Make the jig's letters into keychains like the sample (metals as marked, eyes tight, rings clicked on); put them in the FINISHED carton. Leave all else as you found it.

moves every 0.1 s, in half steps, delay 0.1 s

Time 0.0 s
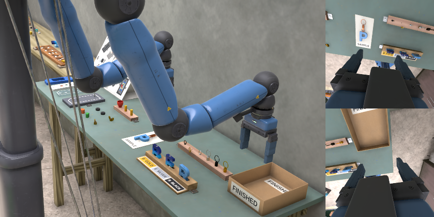C523 R581671557500600500556500417094e512631521 L506667654500600500556500417094e443633611

hold
B502502500
B507506500
B513511500
B519517500
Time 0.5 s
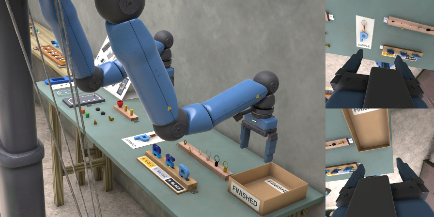C523 R582670561500600500556500417094e513631525 L507666658500600500556500417094e444633614

B524521501
L501504508 B529525501
B531526501
B531527500
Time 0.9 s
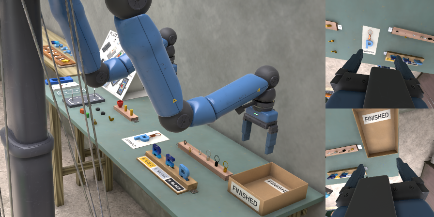C523 R587671579500600500556500417094e517631540 L511667676500600500556500417094e448633630

B530526500
R498498496 B528525500
B524521500
B520517500
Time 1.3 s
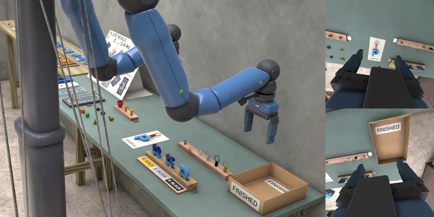C523 R591671595500600500556500417094e521631557 L515667691500600500556500417094e453633646

B514512501
B508507501
hold
hold
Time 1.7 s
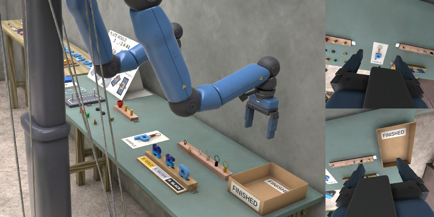C523 R592671599500600500557500417094e523631562 L516667695500600500557500418094e454633651

hold
hold
hold
hold
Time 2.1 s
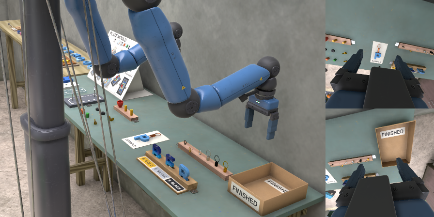C523 R591671598500600500556500417094e523631562 L516667694500600500557500418094e454633651

R493504509500494500460 L498506504500492500460
R485508515500488500460 L494510501500484500460
R471512528500480500460 L490516501500474500460
R458518538500470500500 L488520501500466500500
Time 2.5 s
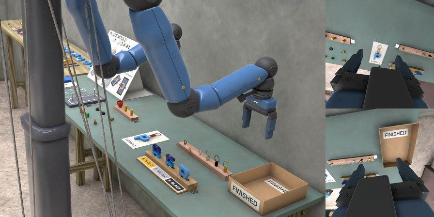C523 R587673603500600500566500425094e521631563 L515670695500600500569500427089e453634651

R454522546500466500500 L488524505500462500500
R453522552500464500500 L487526507500462500460
R453524552500464500500 L487526507500462500460
R453524550500464500460 L488524505500464500464
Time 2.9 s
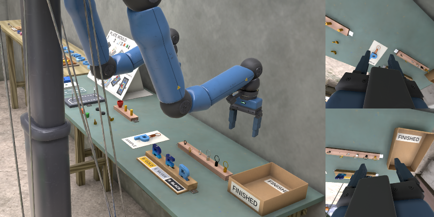C523 R578678613500600499582499443068e515633565 L512675697500600500585500447054e450635650

R453524550502464500460 L488524503500464500500
R453524548502464500464 L488522503500462500500
R451524548500464500500 L488522505500462500500
R451524550500464502500 L489524505500462500500
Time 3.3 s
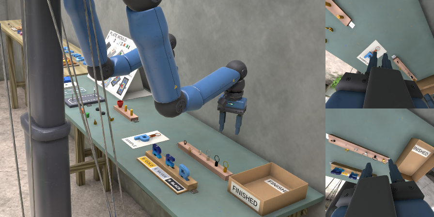C523 R566684625500600499596500472027e512633567 L509681698500600499597500477018e448635649

R453522552500464502500 L489526505500462500500
R453522550500464500500 L488524505502464498500
R453524550502464500500 L488524505502464500500
R453522550502464500500 L488524505500462500500
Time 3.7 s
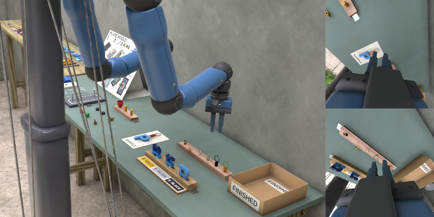C523 R557689635500600499600500496018e509632571 L507686699500600500600500502018e446636648

R453522550502464500500 L488522505500462500500
R453524550500464500500 L488524505500464500500
R453524550500464500500 L489524505500464500500
R453522550502464500500 L488524505500462500500
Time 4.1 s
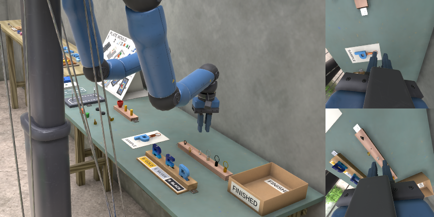C523 R546694646500600499597500524018e507631577 L504691700500600500595500531018e444636647

R453522548502464500500 L488524505500464500500
R453524548500466500500 L490522503500468500500
R458526544500470500500 L494514501500476500500
R467528537500474500500 L494508501500486500500
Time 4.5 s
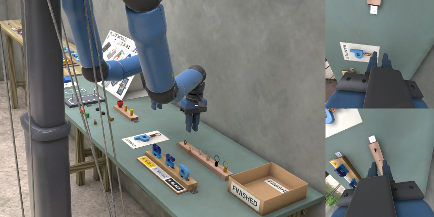C523 R536700657500600500588500548018e506628584 L502696701500600500585500553018e443636647

R480532522500482500500 L498504500500494500500
R489532509 L500500500
R498526502502498502500
R500518500
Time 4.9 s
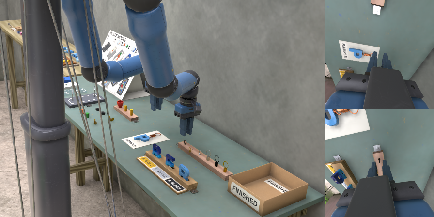C523 R533707660500600500583500555018e506626588 L502697701500600499583501555018e443636647

hold
hold
hold
hold
hold
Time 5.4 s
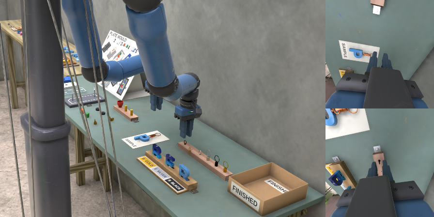C523 R533708660500600500583500555018e506625589 L502697701500600500583500555018e443636647

hold
R500500498
L500500498
hold
L498498498
hold
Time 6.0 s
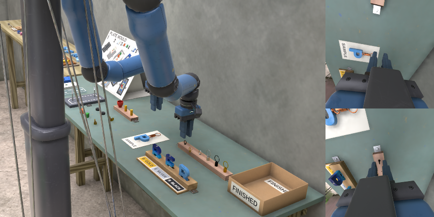C523 R533708660500600500583500555018e506626588 L502696700500600500583500555018e443637647

hold
R500506498
R498516496
R499526494
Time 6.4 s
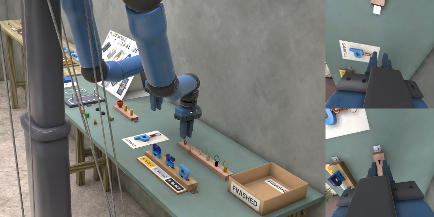C523 R533710659500600500583500555018e506625589 L502696700500600500583500555018e443637647

R499532494
R500524496 L500500500
R500514500
hold
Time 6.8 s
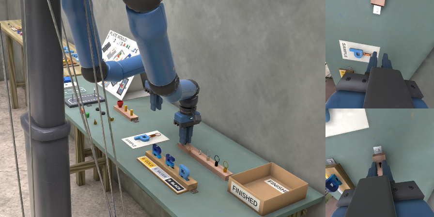C523 R533715659500600500583500555018e507624590 L502697700500600500583501555018e443637647

R500502500
R500500498500500500482
hold
hold
hold
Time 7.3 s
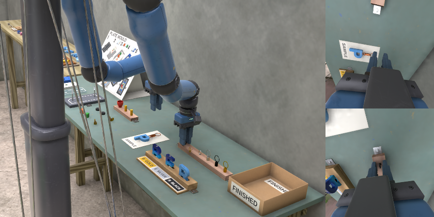C523 R533715659500600500583500555006e507624590 L502697700500600500583500555018e443637647

hold
hold
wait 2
R500490500
R500474500
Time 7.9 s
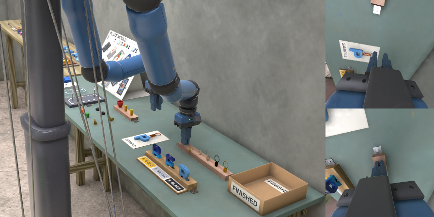C523 R533715659500600500583500555002e507625590 L502697700500600500583500555018e443637647

R498454498
R499438492 L500500498
R498438478 L505500490
R497448464 L512500481
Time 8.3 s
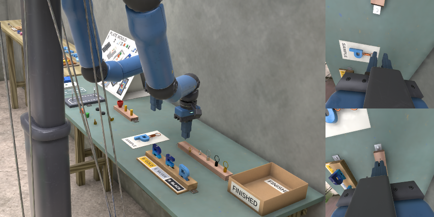C523 R533704658500600500583500555002e505629583 L502697700500600499583501555018e443637646

R497462445 L521500464
R496474429 L533502447
R494486411 L542504432
R493494397 L549506420
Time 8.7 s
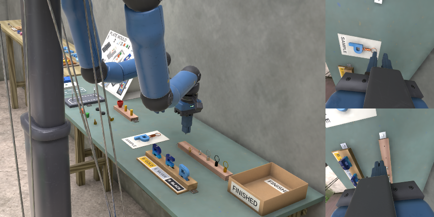C523 R532696644500600501583500555002e500635568 L508697691500600500583501555018e444637644

R492496391 L552506416
R492496391 L552504414500500498500
R492496393 L552504414
R493496395 L552506416
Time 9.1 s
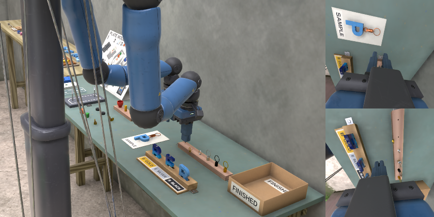C523 R531695621500600501583500555002e491639548 L519698672500600500583500555018e446637640

R493498403 L552506418
R494498413 L552504418
R496498429 L547504426
R497498445 L540506437
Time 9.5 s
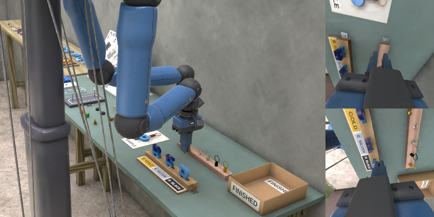C523 R529694598499600501583500555002e482638534 L532700652500600500583500555018e453635638

R497498464 L531510451
R498500480 L521516466
R499500492 L514522481
L507528493
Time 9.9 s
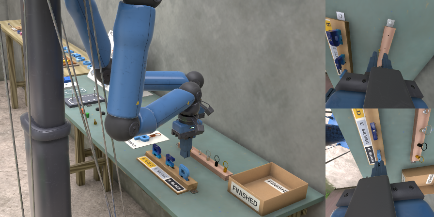C523 R529694593500600500583500555002e478637531 L537703644500600500583500555018e458634636

L500524498
L500516500
hold
L500500500
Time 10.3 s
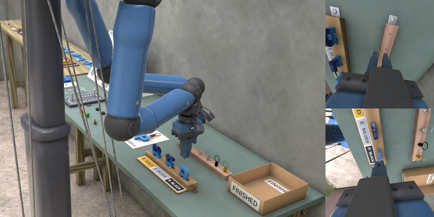C523 R529694593500600500583500555002e479637531 L537708644500600500583500555018e459633636

hold
hold
hold
R500508498 L500508500
R500518498 L500518500
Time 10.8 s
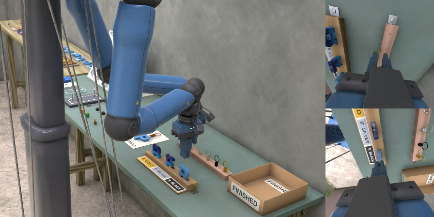C523 R529695593500600500583500555002e478637531 L537708644500600500583500555018e459633636

R502526496 L500526498
R502530496 L500530498
R500526498 L500524500
R500518500 L500516500500500500482
